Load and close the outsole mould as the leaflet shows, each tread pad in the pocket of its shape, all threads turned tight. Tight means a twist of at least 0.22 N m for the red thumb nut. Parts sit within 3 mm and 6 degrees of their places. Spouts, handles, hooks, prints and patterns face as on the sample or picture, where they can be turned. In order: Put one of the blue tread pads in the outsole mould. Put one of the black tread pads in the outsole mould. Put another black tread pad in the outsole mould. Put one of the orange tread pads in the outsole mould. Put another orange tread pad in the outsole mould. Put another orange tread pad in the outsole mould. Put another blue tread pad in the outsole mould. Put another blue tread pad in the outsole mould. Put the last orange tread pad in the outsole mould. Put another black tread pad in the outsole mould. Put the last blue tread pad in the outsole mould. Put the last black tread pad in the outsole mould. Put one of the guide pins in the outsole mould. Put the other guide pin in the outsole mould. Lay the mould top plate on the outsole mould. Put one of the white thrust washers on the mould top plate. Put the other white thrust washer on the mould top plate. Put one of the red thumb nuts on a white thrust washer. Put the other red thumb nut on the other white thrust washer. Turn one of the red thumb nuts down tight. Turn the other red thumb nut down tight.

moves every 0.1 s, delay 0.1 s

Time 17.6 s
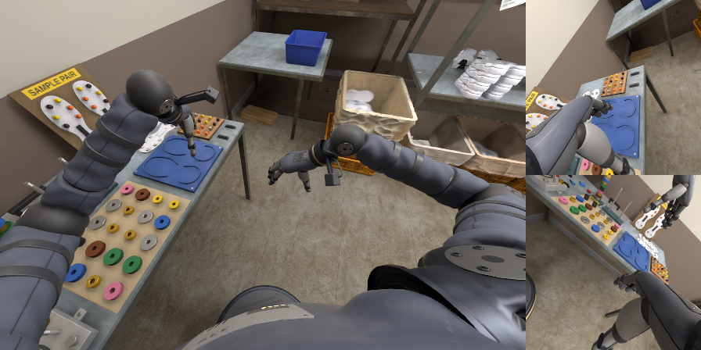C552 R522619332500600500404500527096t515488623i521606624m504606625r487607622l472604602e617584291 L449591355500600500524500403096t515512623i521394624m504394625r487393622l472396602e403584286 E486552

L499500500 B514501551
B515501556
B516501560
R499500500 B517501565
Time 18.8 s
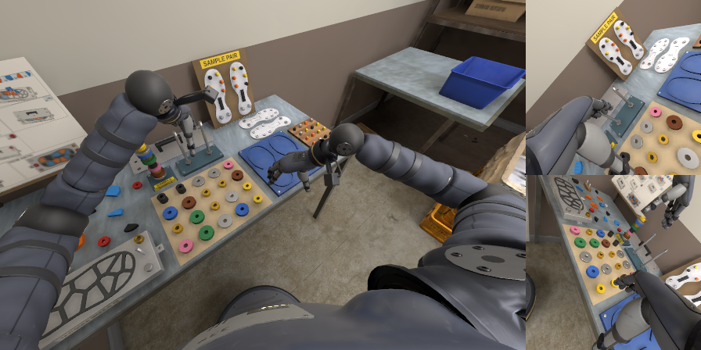C552 R521619332500600500404500527096t515488623i521606624m504606625r487607622l472604602e618584289 L448592354500600500524500403096t515512623i521394624m504394625r487393622l472396602e404584287 E486552

B523502585
B523502585
B523502585
B522502584
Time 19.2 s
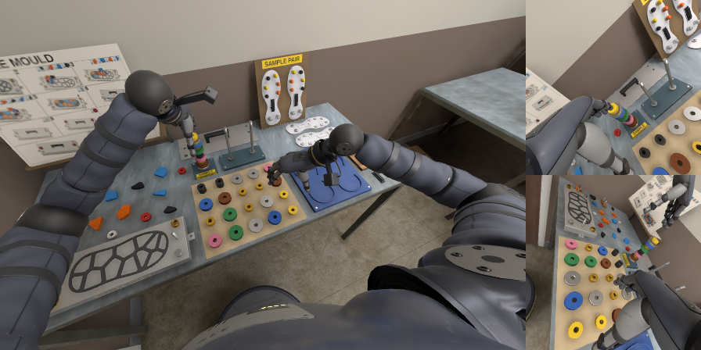C552 R521619332500600500404500527096t515488623i521606624m504606625r487607622l472604602e615584294 L448592354500600500524500403096t515512623i521394624m504394625r487393622l472396602e401584285 E486552

B522502582
B522502580
B521502578
B520502575
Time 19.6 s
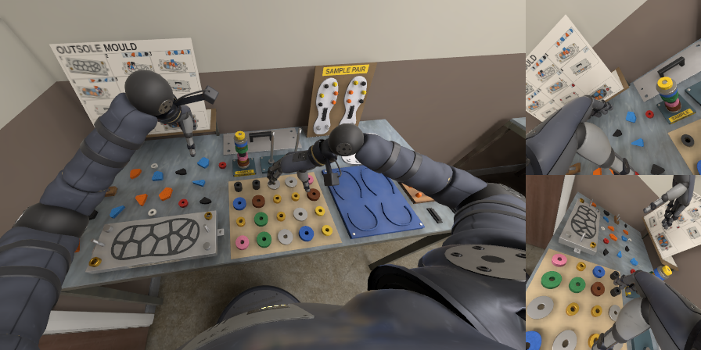C552 R521619332500600500404500527096t515488623i521606624m504606625r487607622l472604602e618584290 L448592354500600500524500403096t515512623i521394624m504394625r487393622l472396602e404584287 E486552

B519502571
B518502567
B517502563
B516502559
